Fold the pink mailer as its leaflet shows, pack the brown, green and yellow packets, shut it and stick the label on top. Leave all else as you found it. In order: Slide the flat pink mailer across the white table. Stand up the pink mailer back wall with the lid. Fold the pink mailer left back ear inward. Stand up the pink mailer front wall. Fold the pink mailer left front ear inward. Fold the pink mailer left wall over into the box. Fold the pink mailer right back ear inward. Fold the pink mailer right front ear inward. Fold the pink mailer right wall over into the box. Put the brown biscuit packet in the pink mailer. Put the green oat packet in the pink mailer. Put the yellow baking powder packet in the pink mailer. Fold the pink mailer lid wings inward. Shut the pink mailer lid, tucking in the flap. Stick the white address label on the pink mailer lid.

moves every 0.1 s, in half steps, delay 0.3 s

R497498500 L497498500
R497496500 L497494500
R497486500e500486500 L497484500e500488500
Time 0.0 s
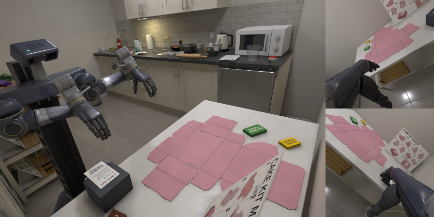C527 R419602414500600500583500444096t515488623i521606624m504606625r487607622l472604602e371600479 L462592486500600500417500556096t515512623i521394624m504394625r487393622l472396602e429582566

R496472499e500472500 L496472499e500472500
R496460499e501462499 L496460499e500462500
R496452499e503456497 L497450500e503458497
R497448500e503454497 L497448500e503456497
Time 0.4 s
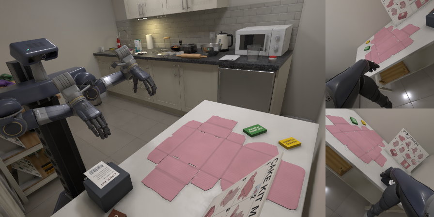C527 R419599414500600500583500444096t515488623i521606624m504606625r487607622l472604602e371599479 L462589486500600500417500556096t515512623i521394624m504394625r487393622l472396602e429580566

R499452499e501454499 L497452500e501456499
R499454499e500456500 L497454500e500456500
R497456500e500458500 L496456499e500458500
R497460500e500462500 L496460499e500460500
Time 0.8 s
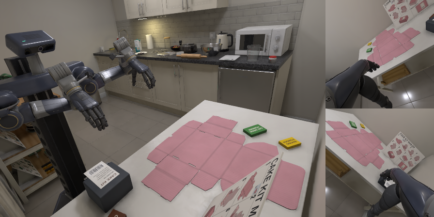C527 R418589414500600500583500444096t515488623i521606624m504606625r487607622l472604602e372589479 L462579486500600500417500556096t515512623i521394624m504394625r487393622l472396602e429571566

R497458500e500460500 L497458500e500460500
R496460499e500460500 L497458500e500460500
R496460499e500462500 L497460500e500462500
R497460500e500462500 L496460499e500462500
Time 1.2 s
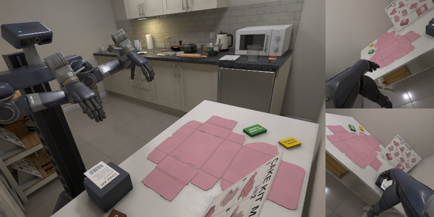C527 R419579414500600500583500444096t515488623i521606624m504606625r487607622l472604602e372579479 L462569486500600500417500556096t515512623i521394624m504394625r487393622l472396602e429561566

R497462500e500462500 L496460499e501464499
R497466500e500466500 L497464500e500466500
R496474499e499474501 L497474500e500472503
Re499486501 Le500484503
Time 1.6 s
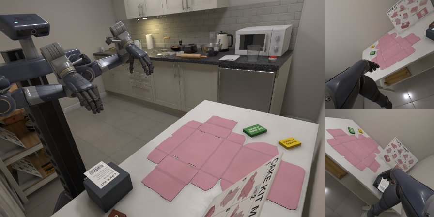C527 R419570414500600500583500444096t515488623i521606624m504606625r487607622l472604602e372570479 L462560486500600500417500556096t515512623i521394624m504394625r487393622l472396602e429552566

R497498500
L499498499
hold
hold
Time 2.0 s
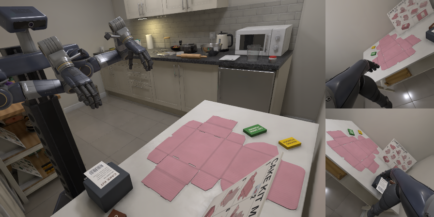C527 R418566414500600500583500444096t515488623i521606624m504606625r487607622l472604602e371564479 L461556486499600500417499556096t515512623i521394624m504394625r487393622l472396602e429546566

hold
Le513520490
Le525540477
Le529542467
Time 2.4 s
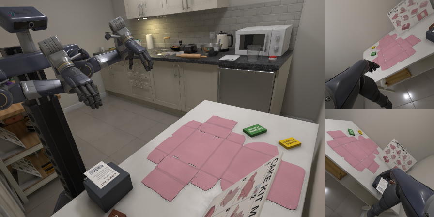C527 R419566414500600500583500444096t515488623i521606624m504606625r487607622l472604602e371564479 L462556486500600500417499556096t515512623i521394624m504394625r487393622l472396602e429546566

Le522536474
hold
hold
hold
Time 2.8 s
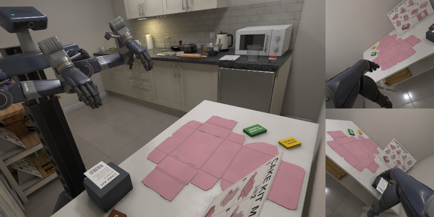C527 R419566414500600500583500444096t515488623i521606624m504606625r487607622l472604602e371564479 L462556486500600500417500556096t515512623i521394624m504394625r487393622l472396602e433553562

hold
hold
B501501500
B503506499
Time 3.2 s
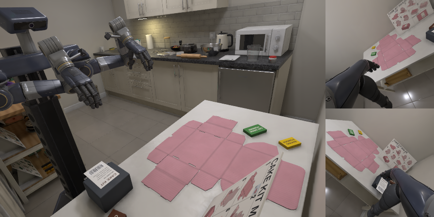C527 R418566414500600500583500444096t515488623i521606624m504606625r487607622l472604602e371564479 L462556486500600500417500556096t515512623i521394624m504394625r487393622l472396602e435554560

B506514497
B509522496
B512530495
B516537494
B519543493
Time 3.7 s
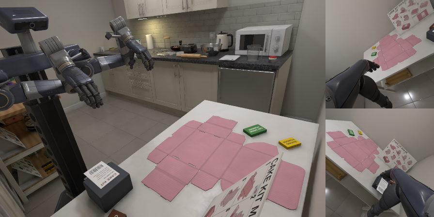C527 R420566415500600500582500443096t515488623i521606624m504606625r487607622l472604602e374565480 L464556486500600500418500557096t515512623i521394624m504394625r487393622l472396602e438555562

B520548492
B522552491
B524555490
R497498500 B525557490
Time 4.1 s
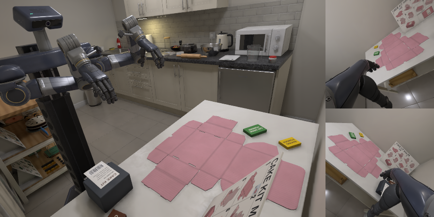C527 R434566423500600500581500442096t515488623i521606624m504606625r487607622l472604602e389565489 L479556494500600500419500558096t515512623i521394624m504394625r487393622l472396602e454555569

B525559490
L496498499 B525559490
B524557490
B523554491
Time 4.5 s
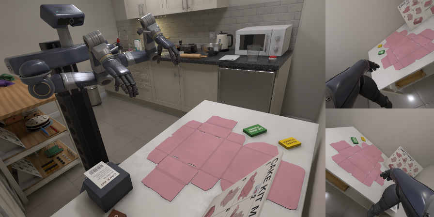C527 R455566434500600500580500440096t515488623i521606624m504606625r487607622l472604602e411565501 L502556504500600500420500561096t515512623i521394624m504394625r487393622l472396602e478555579

B522550492
B520546492
B517540493
B515534494
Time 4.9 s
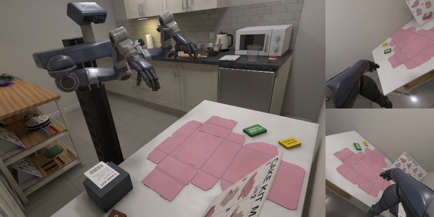C527 R477566445500600500578500437096t515488623i521606624m504606625r487607622l472604602e435564513 L526556513499600500422499563096t515512623i521394624m504394625r487393622l472396602e505554590

B512527495
B508519496
B504511498
hold
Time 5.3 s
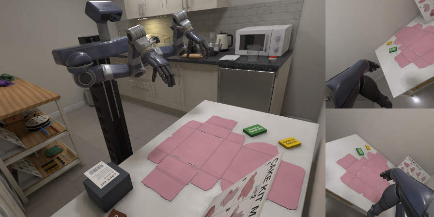C527 R493566453499600500576500436096t515488623i521606624m504606625r487607622l472604602e453564522 L543556520499600500424499565096t515512623i521394624m504394625r487393622l472396602e524554596

hold
hold
hold
hold
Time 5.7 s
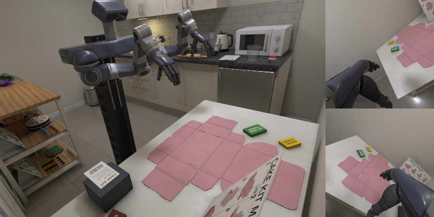C527 R498566455500600500576500435096t515488623i521606624m504606625r487607622l472604602e458564524 L549556521499600500424499565096t515512623i521394624m504394625r487393622l472396602e530554598

hold
hold
hold
hold
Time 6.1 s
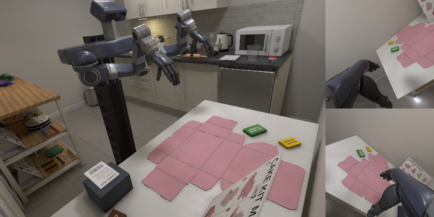C527 R497566455500600500576500435096t515488623i521606624m504606625r487607622l472604602e458564524 L548556521500600500424500565096t515512623i521394624m504394625r487393622l472396602e530554598

hold
Lt501499500i500499500
Lt524485503i501491496m500495499r500499500
Lt552455494i503480490m500483497r499490497l498497498
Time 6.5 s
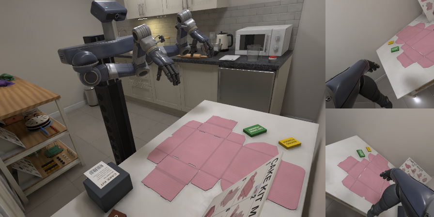C527 R497566455500600500576500435096t515488623i521606624m504606625r487607622l472604602e458564524 L548556521500600500424500565096t515512623i521394624m504394625r487393622l472396602e530554598

Lt557427475i505465476m500470490r497479491l496495496
Lt528412457i505469475m500463481r496475486l492488490
Lt493428458i503483484m500473482r496475482l490483484
Lt479458475r498485487l492484484
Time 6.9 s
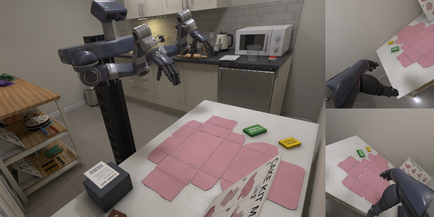C527 R498566455500600500576500435096t515488623i521606624m504606625r487607622l472604602e458564524 L548556521500600500424500565088t556485623i523381618m504382624r487387620l471395602e530554598

Lt485484491r499495496l496495495
Lt492497501i501506506m500513511r500505504l499498498
Lt493507510i502512511m501565522r502537520l501514510
Lt487515515i502524518m501604491r505586506l508554515
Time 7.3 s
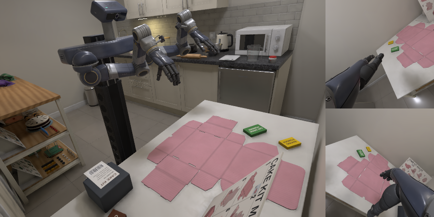C527 R497566455500600500576500435096t515488623i521606624m504606625r487607622l472604602e458564524 L548556521500600500424500565033t563401577i527357598m504349604r483359601l461380589e530554598

Lt479519514i501527517m501589447r507595462l515580487
Lt480512507m500543444r505560438l514563457
Lt488508504r502516452l511526453
Lt495504501m500500493
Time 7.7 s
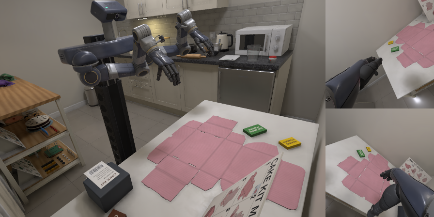C527 R497566455500600500576500435096t515488623i521606624m504606625r487607622l472604602e458564524 L548556521500600500424500565000t550410590i529376613m505440614r486426619l466418605e530554598

Lt499503501m500499494r500499495
hold
L500504494t500501500l500499499
L508512483497500500500e510524484
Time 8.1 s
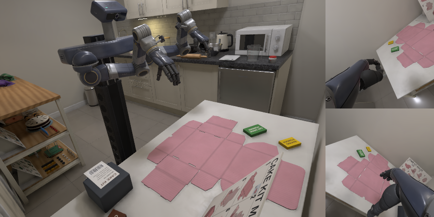C527 R497566455500600500576500435096t515488623i521606624m504606625r487607622l472604602e458564524 L548556521500600500424500565000t533420595i529390621m505460568r490463560l478463556e530554598

L516524469494500500500l500500499e515542467
L519540454494502500500e518554456
L519554440494502500500e517568442
L517568428494502500500e513580432
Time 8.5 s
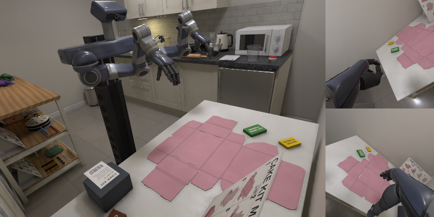C527 R497566455500600500576500435096t515488623i521606624m504606625r487607622l472604602e458565524 L550558519499600499424500565000t533421595i529390621m505459564r490462558l478462555e531556597

L509580419e504586426
L499588415499502499500e495588422
L486592414501504499500e485588424
L473594421504506499500e475584428
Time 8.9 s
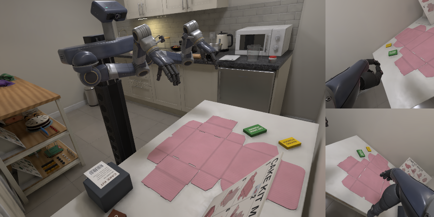C527 R498566455500600500576500435096t515488623i521606624m504606625r487607622l472604602e458565524 L555572504498600495425502566000t533422595i529390621m505459564r490462558l478463554e534571584

L465588430504506499500e468574438
L464578443504504496500e467562451
L465562455504504496500e470548462
L471542469503504497500e478532473
